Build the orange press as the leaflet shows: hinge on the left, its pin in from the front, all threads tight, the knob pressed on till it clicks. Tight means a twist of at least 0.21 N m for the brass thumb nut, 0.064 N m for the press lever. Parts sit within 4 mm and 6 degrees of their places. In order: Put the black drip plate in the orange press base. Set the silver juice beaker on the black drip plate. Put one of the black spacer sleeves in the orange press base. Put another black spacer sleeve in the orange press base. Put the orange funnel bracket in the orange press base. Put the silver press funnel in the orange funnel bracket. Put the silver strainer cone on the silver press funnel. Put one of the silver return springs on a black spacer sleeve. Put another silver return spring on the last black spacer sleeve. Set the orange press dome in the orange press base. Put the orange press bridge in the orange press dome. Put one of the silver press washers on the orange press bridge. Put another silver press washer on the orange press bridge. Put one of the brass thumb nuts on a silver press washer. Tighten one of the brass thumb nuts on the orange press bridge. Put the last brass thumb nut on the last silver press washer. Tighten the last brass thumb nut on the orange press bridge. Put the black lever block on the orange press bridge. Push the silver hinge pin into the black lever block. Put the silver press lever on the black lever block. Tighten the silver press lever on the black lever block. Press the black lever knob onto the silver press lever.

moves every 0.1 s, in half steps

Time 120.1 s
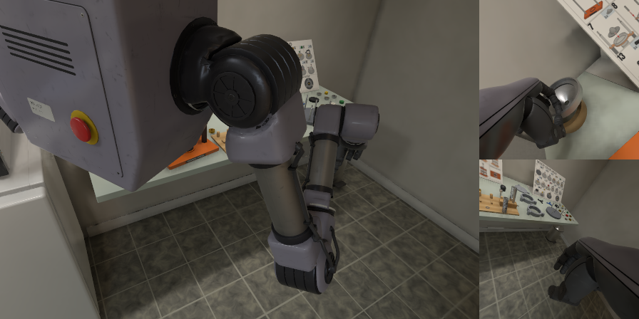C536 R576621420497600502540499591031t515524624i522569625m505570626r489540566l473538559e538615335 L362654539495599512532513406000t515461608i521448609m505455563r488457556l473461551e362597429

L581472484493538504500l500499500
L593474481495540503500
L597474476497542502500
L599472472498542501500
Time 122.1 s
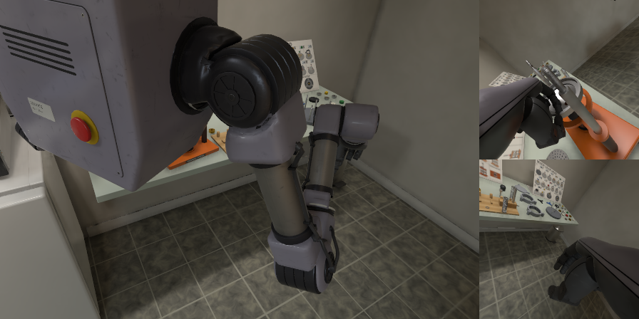C536 R577621420498600502540499591031t515524624i522569625m505570626r489540566l473538559e538615335 L444634502514599503408514463000t515461608i521448609m505455563r488457556l472460551e376607425

hold
L500500500
hold
L501502502497500499500
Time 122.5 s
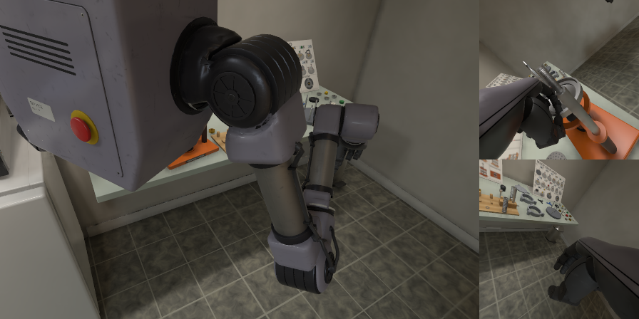C536 R576621420498600502540499591031t515524624i522569625m505570626r489540566l473538559e538615335 L445635502514599503408514464000t515461608i521448609m505455563r488457556l472460551e376608425

L497506507494500499500
L497516507494500499500
L498526501
L500528500
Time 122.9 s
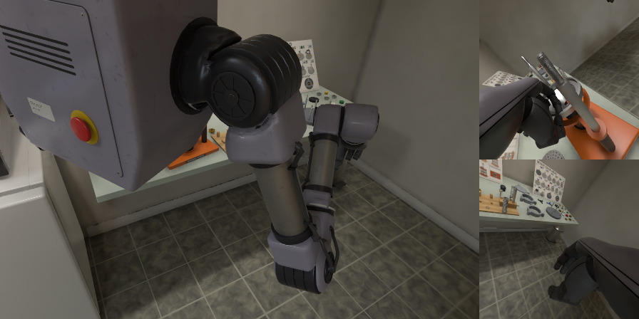C536 R576621420498600502540499591031t515524624i522569625m505570626r489540566l473538559e538615335 L444638502514599499408513464000t515461608i521448609m505455563r488457556l472460551e378608426

L500524500
L500520500
L500516500
L500512500
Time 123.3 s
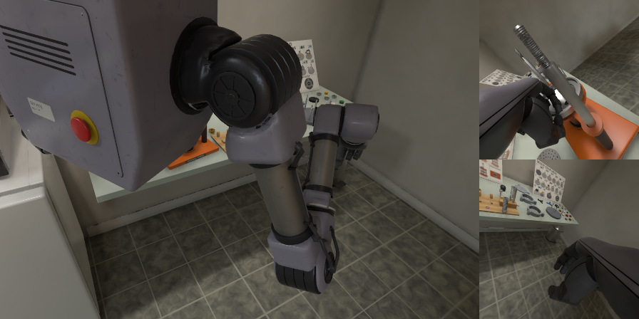C536 R576621420498600502540499591031t515524624i522569625m505570626r489540566l473538559e538615335 L444643502514599499408513464000t515461608i521448609m505455563r488457556l472460551e379609424

hold
hold
hold
Lt502490495i499509494
L500500500500502500500t501500500i500501500
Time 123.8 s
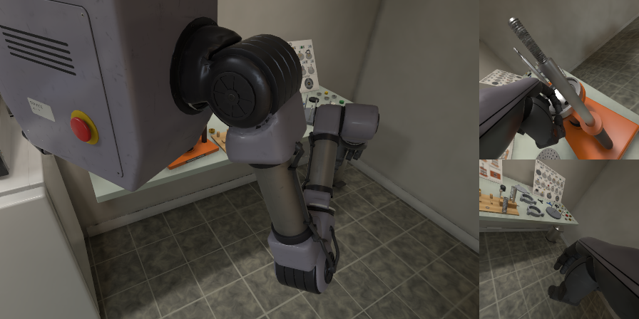C536 R576621420498600502540499591031t515524624i522569625m505570626r489540566l473538559e538615335 L444643502514599499408513464000t515461608i521448609m505455563r488457556l472460551e379609424

Lt500501500i500499500
Lt500501500
Lt500501500i500499500
Lt500501500i500499500
Lt500505500i501494500m500500501
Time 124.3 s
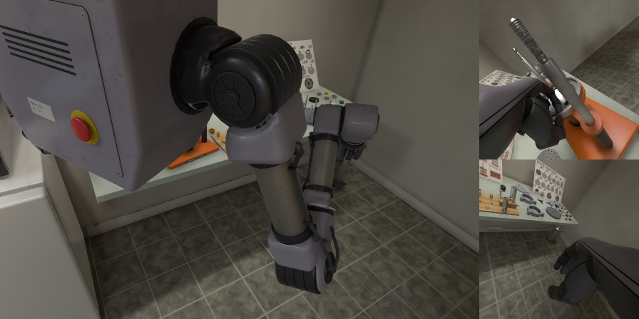C536 R576621420498600502540499591031t515524624i522569625m505570626r489540566l473538559e538615335 L444643502514599499407513465000t515463609i521446609m505455563r488457556l472460551e379609424

Lt500506500i501491500m500501505r500502505l500501504
Lm500500506r500501505l501502505
Lt500502499i500497500m500500506r500500506l501502506
L497488502m500500506r500501505l500501504
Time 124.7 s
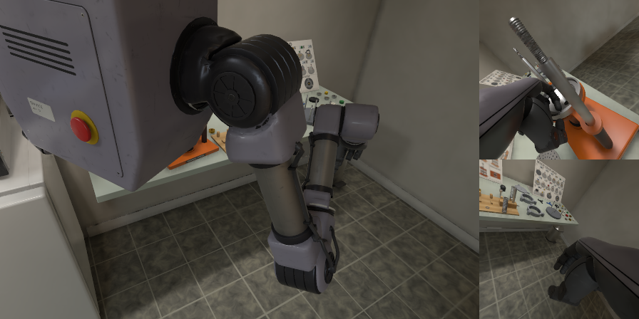C536 R576621420498600502540499591031t515524624i522569625m505570626r489540566l473538559e538615335 L444643502514599499407513464006t515468608i522438609m505456569r488458562l473462557e379609424

L492466503i500501500m500501505r500501505l500500503
L477460520499496503500l500500502
L457476551500490507500m500500502
L450508570499488510500
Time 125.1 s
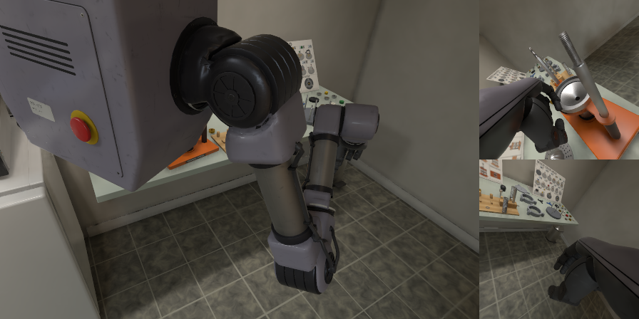C536 R576621420497600502540499591031t515524624i522569625m505570626r489540566l473538559e538615335 L438638510511599500409510460006t515468608i522439609m505457574r489459566l473462559e375605429

L458542574499488510500
L473548557500490507500
L489528527
hold
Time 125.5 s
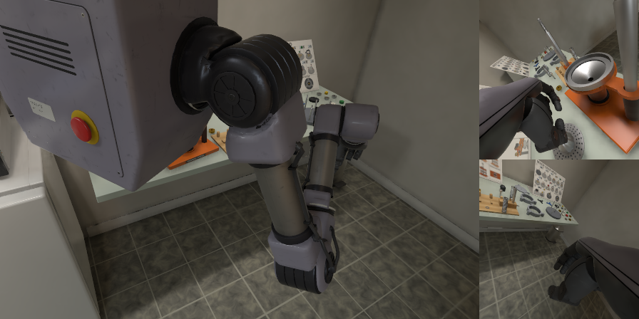C536 R576621420498600502540499591031t515524624i522569625m505570626r489540566l473538559e538615335 L432645519507600500411506455006t515468608i522439609m505456574r489459566l473462559e379604435

L499502498
hold
Lt500501502i500499503m500500501
Lt500507509i501490511m500499511
Lt500521516i502473517m500486535
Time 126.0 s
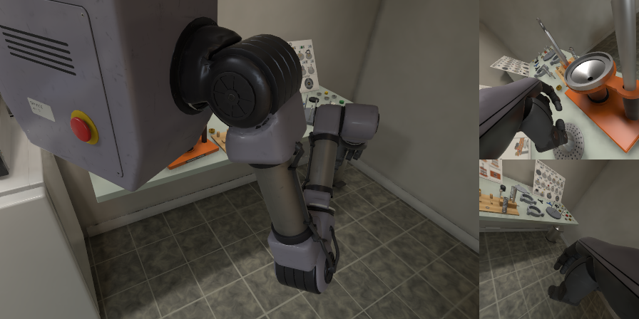C536 R576621420498600502540499591031t515524624i522569625m505570626r489540566l473538559e538615335 L432645519507600500411506455009t515470611i522436614m505456577r489459566l473462559e379605435

Lt500534514i503462512m500464547
Lt500536506i503468503m500443538
Li502484498m500456517
Li501493498m500470502
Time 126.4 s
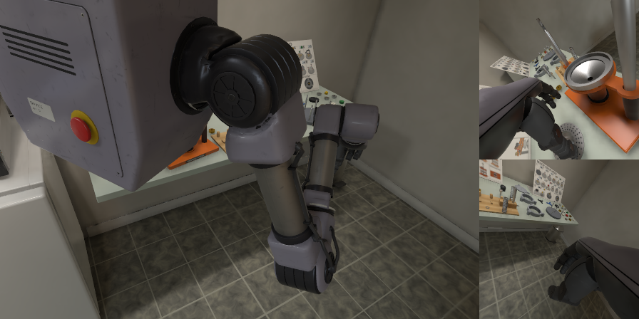C536 R576621420498600502540499591031t515524624i522569625m505570626r489540566l473538559e538615335 L432645519507600500411506455091t515508624i526398625m505406626r489459566l473462559e379605435

Lt500505499m500487499
hold
hold
hold
hold
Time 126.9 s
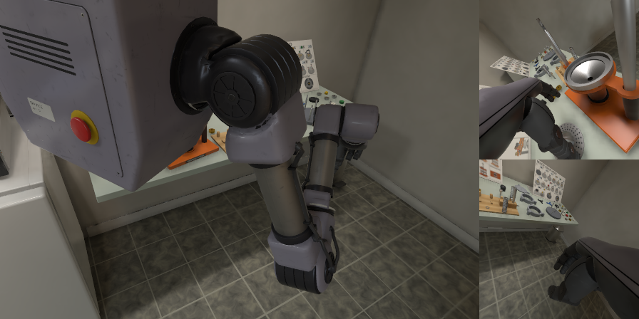C536 R576621420498600502540499591031t515524624i522569625m505570626r489540566l473538559e538615335 L432645519507600500411506455096t515513623i526394624m505394625r489459566l473462559e379605435

L496516515499498503500t500492501i499506501m500503500
L491534530501494504500t500489501i499510501m500506500
L488544539500494507500t500487501i499512501m500509500
L485548542500494507500t500488500i499511500m500510500
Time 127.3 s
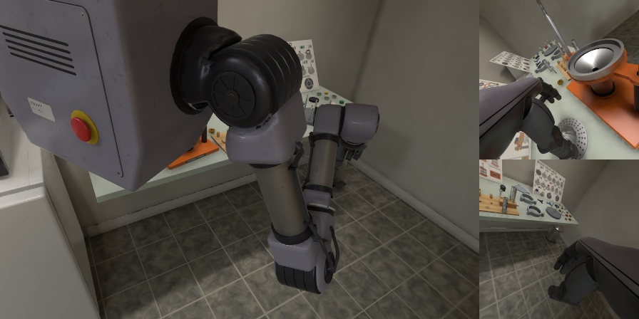C536 R576621420498600502540499591031t515524624i522569625m505570626r489540566l473538559e538615335 L430651524504600500412503453086t515502624i525404625m505399625r489459566l473462559e384605437

L486544541500494507500t500489500i499510500m500511500
L490534531502494506500t500493500i499511500m500511500
L494520516t500494500i499506500m500511500
Lt500494500i499505500m500505500
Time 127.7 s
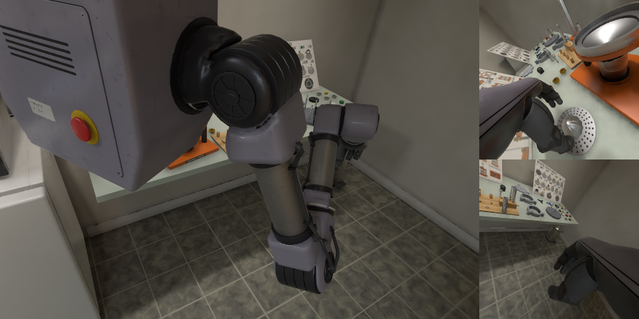C536 R577621420498600502540499591031t515524624i522569625m505570626r489540566l473538559e538615335 L428658531500600500414500449063t515492624i524417625m505413625r489459566l473462559e391604442

Lm500505500
Lt500498500i500501500m500501500
L501504502i500501500
L501520502t500497500i500503500m500503500
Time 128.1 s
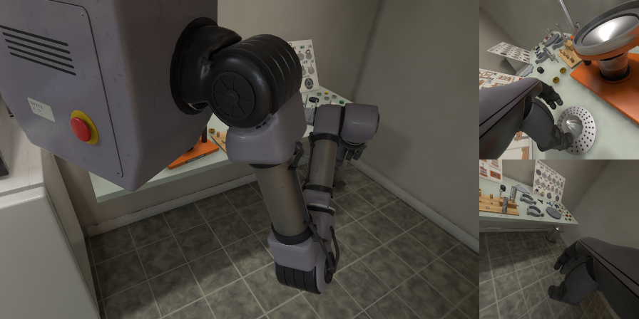C536 R576621420498600502540499591031t515524624i522569625m505570626r489540566l473538559e538615335 L428659531500600500414500449056t515488624i524418625m505416625r489459566l473462559e391604442

L500538500m500505500
L499544498
L500538500t500496500i500502500m500501500
L500530500t500490500i500505500m500503500r500500498l500500498
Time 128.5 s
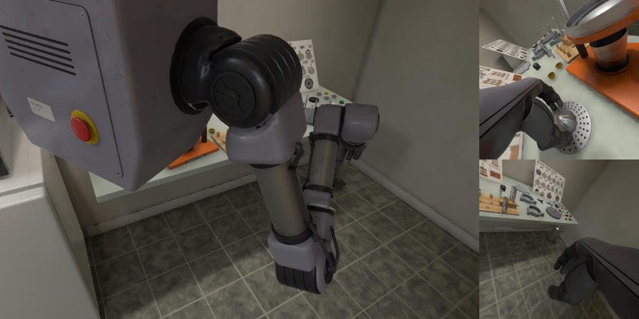C536 R576621420498600502540499591031t515524624i522569625m505570626r489540566l473538559e538615335 L428667531500600500414500449049t515485624i523421625m505421625r489459566l473462559e394605442

L500522500t500499500i500501500m500501500r500501500l500500501
L500512500t500502500i500499500l500500501
Lt500506500
Lr500500501
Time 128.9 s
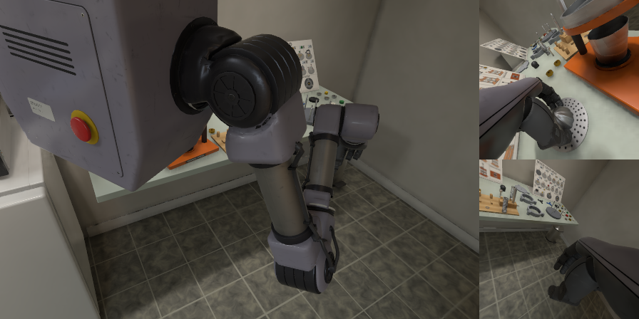C536 R576621420498600502540499591031t515524624i522569625m505570626r489540566l473538559e538615335 L428670531500600500414500449046t515483624i523423625m505422625r489460566l473462560e395605443

Lt500504500i500498500
Lt500500501i500501500m500501500
Lt500495500i500504500m500505500
hold
Lt500495500i500504500m500505500
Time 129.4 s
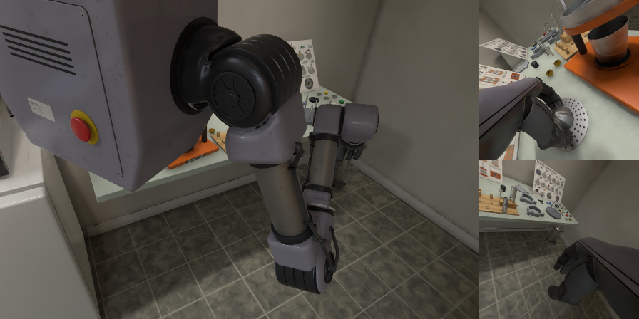C536 R576621420497600502540499591031t515524624i522569625m505570626r489540566l473538559e538615335 L428670531500600500414500449043t515483624i523425625m505425625r489460566l473462560e395605443

Lt500495500i500499500m500499500
Li500499500m500499500
Lt500496500
Lt500495500
hold
Lt500499500
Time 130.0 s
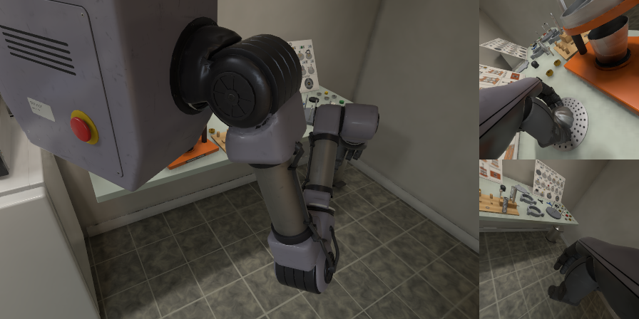C536 R576621420498600502540499591031t515524624i522569625m505570626r489540566l473538559e538615335 L428670531499600500414500449040t515480624i523425625m505425625r489460566l473462560e395605443

Lt501491498i500504499m500505499r500500499l500500499
Lt501483496i499509499m500509498r500500497l500500497
Lt502478494i499511498m500511497
Lr500500497
Lt502479495i499511498m500511497r500500497l500500498
Ll500500498
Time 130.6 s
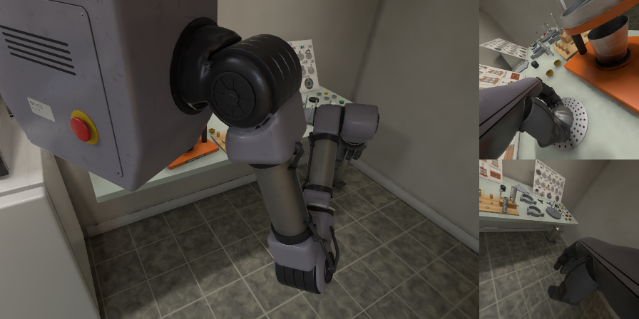C536 R576621420497600502540499591031t515524624i522569625m505570626r489540566l473538559e538615335 L428670531500600500414500449037t515478624i523426625m505426625r489460562l473462557e395605443

Lr500500497l500500498
L499500498m500510497r500500497l500500498
L499484498
L501462497500502500500r500499497l500499498
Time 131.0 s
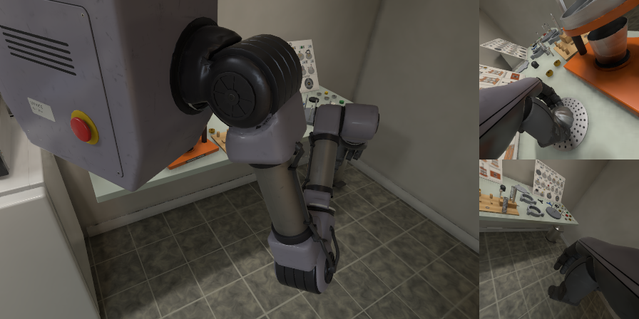C536 R577621420498600502540499591031t515524624i522569625m505570626r489540566l473538559e538615335 L428669531500600500414500449037t515478624i523426625m505427625r489460559l473462554e395605442

L505434497499508498500
L512410492499512498500
L517396486499514498500r500499499l500499498
L524392479499516498500
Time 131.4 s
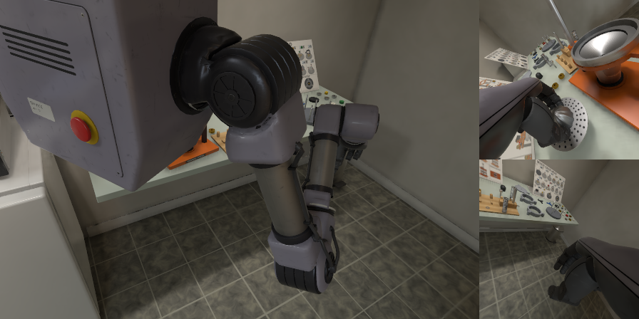C536 R576621420497600502540499591031t515524624i522569625m505570626r489540566l473538559e538615335 L430651529500600500410500456037t515478624i523426625m505427625r488459557l473461552e389604442

L530396473499518498500
L540402463499520498500r500498499l500499499
L556426448499520498500
L572454432499520498500
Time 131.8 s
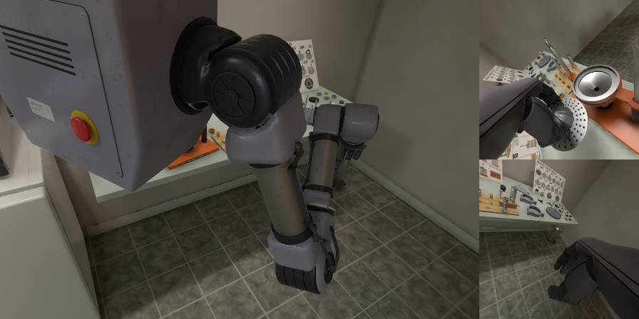C536 R576621420497600502540499591031t515524624i522569625m505570626r489540566l473538559e538615335 L439632521501600500405501469037t515478624i523426625m505427625r488457555l472460551e387603442

L581484424500518500500
L578506426501516502500
L565520439500512500500
L548520456500510500500
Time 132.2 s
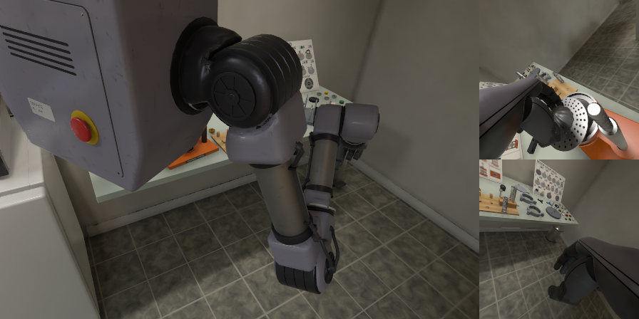C536 R577621420498600502540499591031t515524624i522569625m505570626r489540566l473538559e538615335 L455632506501600501402501480037t515478624i523426625m505427625r488457555l472460551e400611434

L525512476
hold
hold
L498500501
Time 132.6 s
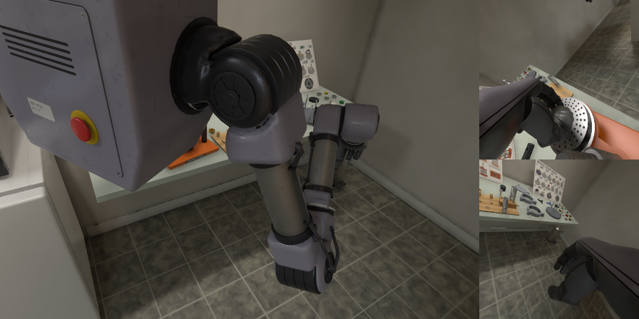C536 R576621420498600502540499591031t515524624i522569625m505570626r489540566l473538559e538615335 L458633503500600501402501482037t515478624i523426625m505427625r488457555l472460551e404612431

hold
L497502499
L496504501498500501500
L496506501
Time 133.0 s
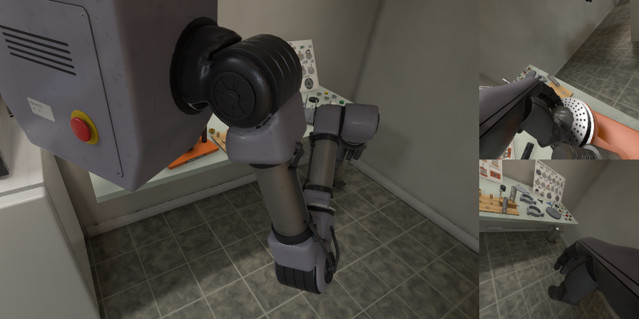C536 R576621420498600502540499591031t515524624i522569625m505570626r489540566l473538559e538615335 L457634503500600501402501482037t515478624i523426625m505427625r488457555l472460551e404612431

L497506499
L497506499
L500508500
L500508500
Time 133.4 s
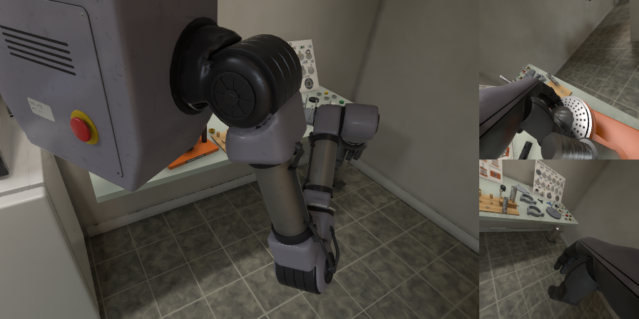C536 R576621420497600502540499591031t515524624i522569625m505570626r489540566l473538559e538615335 L457636503500600500402500482037t515478624i523426625m505427625r488457555l472460551e403613431

L500510500
L498510501
L500508500
hold
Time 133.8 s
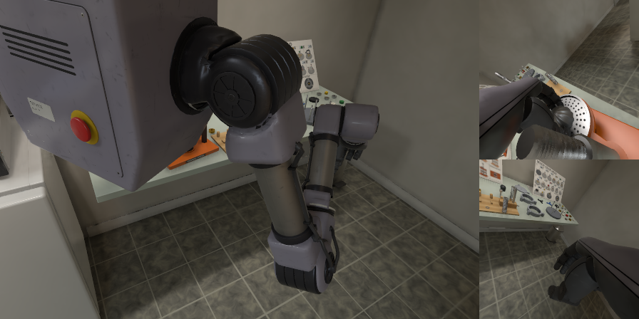C536 R576621420498600502540499591031t515524624i522569625m505570626r489540566l473538559e538615335 L457638503500600500402500482037t515478624i523426625m505427625r488457555l472460551e403613430

hold
hold
L500500500t501489498i500505499m500505499
L500500500500502500500t499500500i500501500m500501500
Lt500501500i500499500m500499500
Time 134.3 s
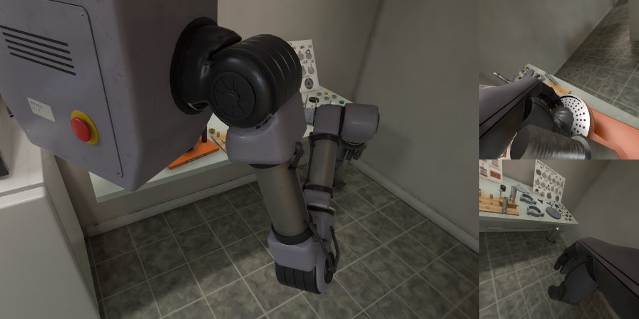C536 R576621420498600502540499591031t515524624i522569625m505570626r489540566l473538559e538615335 L457638503500600500401500483039t515479624i523426625m505426625r488457555l472460551e403613430

hold
Lt501500500i500499500m500499500
Lt500501500i500499500m500499500
Lt500505500i500495500m500495500
Lt500507500m500495500r500502505l500501504
Lt500505500r500503506l501503505
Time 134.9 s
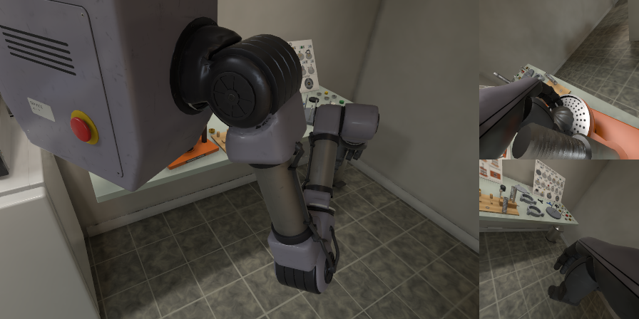C536 R576621420498600502540499591031t515524624i522569625m505570626r489540566l473538559e538615335 L457638503500600500401500483050t515485624i523420625m505420625r488458558l472461552e403613430

Lt501500500i500502500m500502500r500501506l501502506
L500484500t500498500r500501505l500501505
L500462500r500501505l500500504
L503444501501498502500
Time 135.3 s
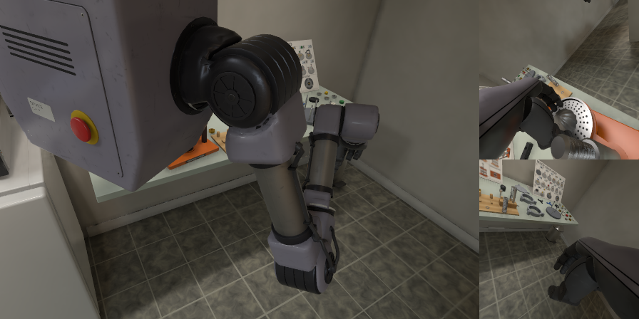C536 R576621420497600502540499591031t515524624i522569625m505570626r489540566l473538559e538615335 L457633503500600501402500483046t515484624i523423625m505423625r489460565l473462559e403612431

L509438499503496501500
L528428495504492499500
L546420493507488500500
L568428497507486500500
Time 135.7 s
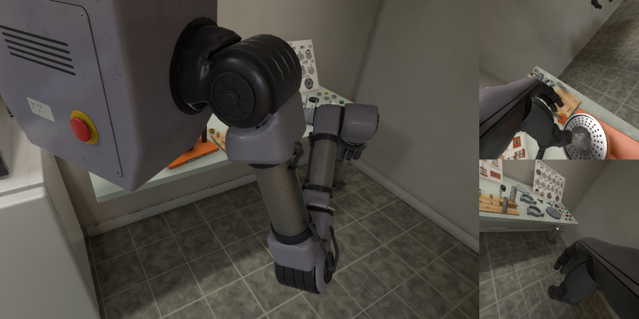C536 R576621420498600502540499591031t515524624i522569625m505570626r489540566l473538559e538615335 L464616502500600505403501476046t515484624i523423625m505423625r489460566l473462559e412611434

L583446505504486499500
L592478515499486498500
L598506528496486498500
L596530535497488499500
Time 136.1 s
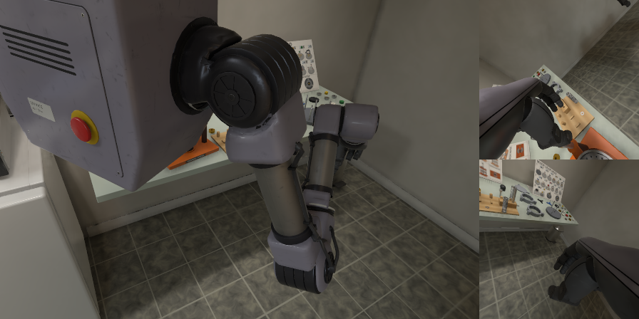C536 R576621420498600502540499591031t515524624i522569625m505570626r489540566l473538559e538615335 L484614506501600504406502466046t515484624i523423625m505423625r489460566l473462559e437607433

L590546533498490501500
L584556532498490501500
L582560532497490499500
L581562530497490499500
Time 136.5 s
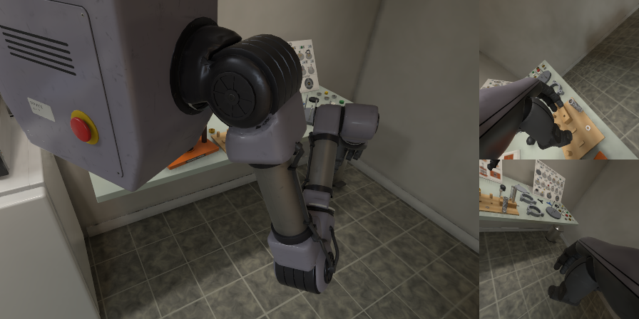C536 R576621420498600502540499591031t515524624i522569625m505570626r489540566l473538559e538615335 L502625513500600501409500459046t515484624i523423625m505423625r489460566l473462559e450601434

L578564527500490500500
L579566524500488500500
L577562521501488497500
L562550516502490499500
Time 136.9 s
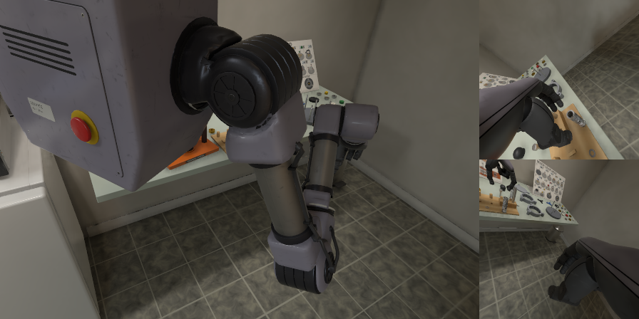C536 R576621420498600502540499591031t515524624i522569625m505570626r489540566l473538559e538615335 L518638518500600499412499452046t515484624i523423625m505423625r489460566l473462559e458593438

L547542509502492499500
L526526507502494499500
hold
hold
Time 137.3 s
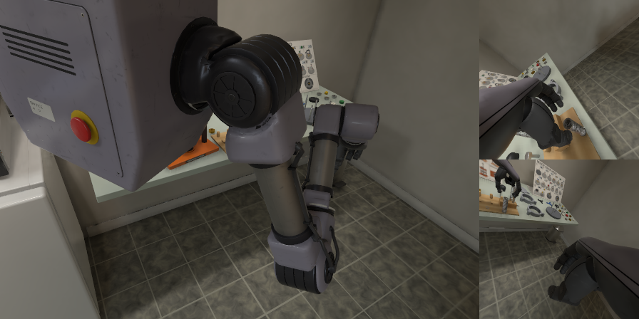C536 R576621420498600502540499591031t515524624i522569625m505570626r489540566l473538559e538615335 L523642519500600499414499449046t515484624i523423625m505423625r489460566l473462559e461588440

hold
L500502500
hold
L500506500t500498500i500502500m500503500
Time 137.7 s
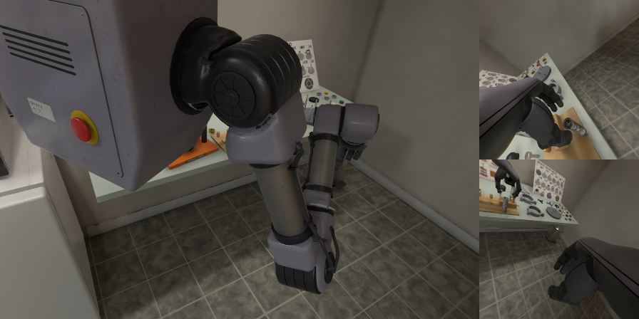C536 R576621420498600502540499591031t515524624i522569625m505570626r489540566l473538559e538615335 L523642519500600500414500449046t515484624i523423625m505423625r489460566l473462559e461588440

L498520501t500495500i500505500m500505500
L498532501m500505500
L498534501t500495500i500505500m500505500
L501528502t500496500i500504500m500505500
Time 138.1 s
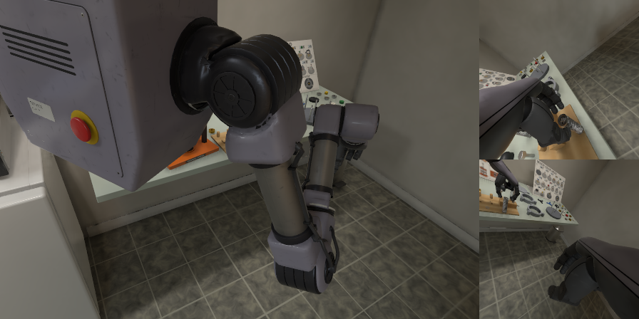C536 R576621420498600502540499591031t515524624i522569625m505570626r489540566l473538559e538615335 L523649519500600500414500449035t515479624i523429625m505429625r489460566l473462559e461588441

L501522502t500496500i500504500m500505500
L500514500t500496500i500504500m500505500
L499508498t500496500i500504500m500505500
Lt500495500i500504500m500505500
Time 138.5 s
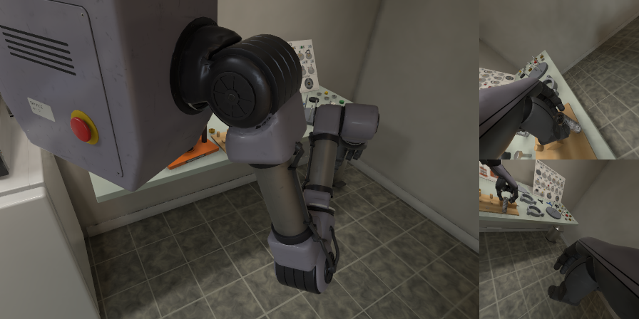C536 R576621420498600502540499591031t515524624i522569625m505570626r489540566l473538559e538615335 L523651519500600500414500449025t515474625i522433625m505435625r489460566l473462559e461587442

L500500500t500495500i500504500m500505500
Lt500495500i500504500m500505500
Lt500495500i500505500m500505500
Lt500500499i500505500m500501500
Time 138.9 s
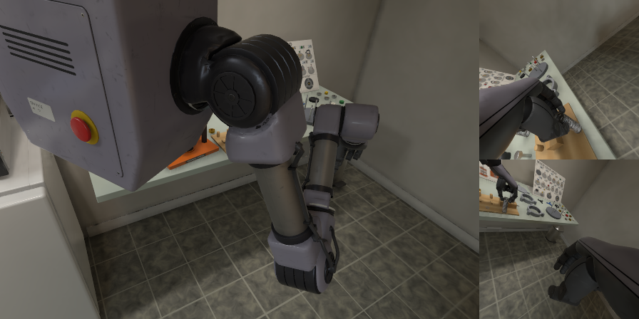C536 R576621420498600502540499591031t515524624i522569625m505570626r489540566l473538559e538615335 L523651520500600500414500449017t515471625i522438625m505440626r489460566l473462559e461587442

Lt500500499i500505500m500500499
Lt500491498i500502499m500504498
Lt501483496i500504498m500508497r500500497l500500498
Lt502482495i500504498
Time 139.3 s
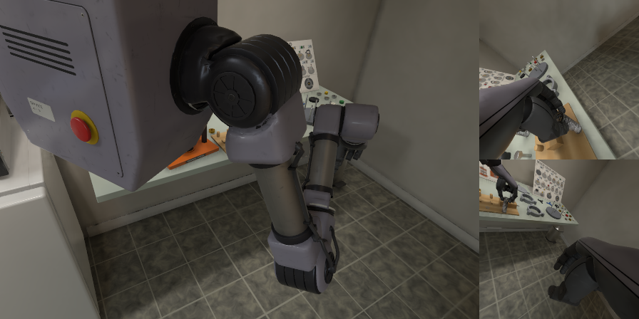C536 R576621420498600502540499591031t515524624i522569625m505570626r489540566l473538559e538615335 L523651519500600500414500449015t515469624i522439625m505440626r489460564l473462558e461587442

L500488500i500506498m500508497r500500497l500500497
L500472500t502485496r500500497
L500464500i499508498m500509496l500500498
L498462501t501486496r500500497l500500498
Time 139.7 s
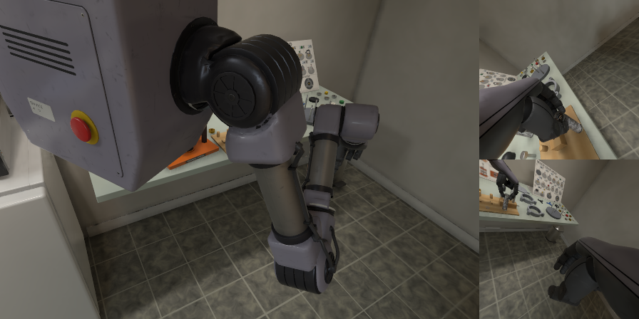C536 R576621420497600502540499591031t515524624i522569625m505570626r489540566l473538559e538615335 L523646519500600500414500449015t515469624i522438625m505440626r489460561l473462556e461588441

L487452506500504500500
L470440513502506499500r500499497l500500498
L446432524502510499500t501484495m500509496l500499498
L429430531499512498500t502482494i499508497m500510495r500499498l500499498
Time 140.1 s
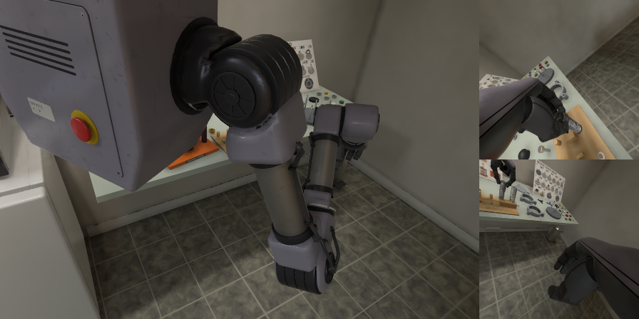C536 R577621420497600502540499591031t515524624i522569625m505570626r489540566l473538559e538615335 L515633523501600501411501454015t515469624i522439626m505440626r488459558l473462553e458590441

L417430534499512498500t502480494i499509497m500511495r500499498l500499498
L411434533499510498500t502480493i499510496
L407436526500510500500r500499499l500499499
L405438520500510500500m500511495r500499499l500499499
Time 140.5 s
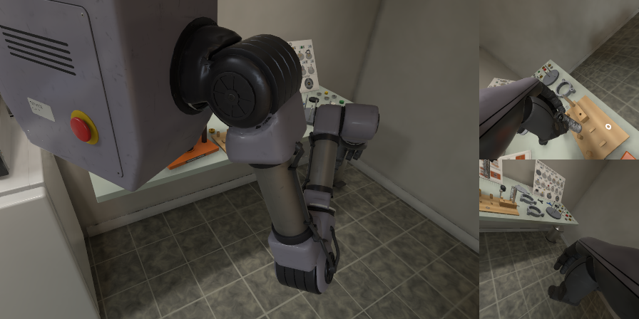C536 R576621420497600502540499591031t515524624i522569625m505570626r489540566l473538559e538615334 L496618529502600502408502461014t515469624i522439625m505440625r488458556l472461552e447592448

L405442509499510498500
L402444498501510497500
L403444485502508499500
L407444473502508499500
